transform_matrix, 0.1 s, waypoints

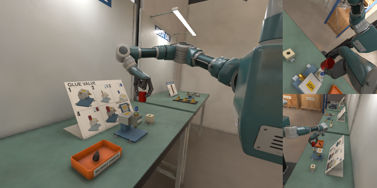R 484 -133 223, 0 0 -100, -96 -27 0, 31, tips 15 25 124, 24 71 125, 6 71 125, -10 43 56, -22 42 51. Base. Camera 157 412 339, 51 -84 -18, -85 -53 5
matrix: 0.270 -0.963 -0.004 0.484 -0.963 -0.270 0.000 -0.133 -0.001 0.004 -1.000 0.223; gripper: 0.031; thumb: 0.015 0.025 0.124; index: 0.024 0.071 0.125; middle: 0.006 0.071 0.125; ring: -0.010 0.043 0.056; little: -0.022 0.042 0.051
base: 0.000 0.000 0.000

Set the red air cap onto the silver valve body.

matrix: 0.393 -0.920 -0.005 0.496 -0.920 -0.393 0.004 -0.106 -0.006 0.003 -1.000 0.210; gripper: 0.017; thumb: 0.019 0.058 0.111; index: 0.021 0.051 0.120; middle: 0.006 0.054 0.119; ring: -0.010 0.044 0.055; little: -0.021 0.041 0.051
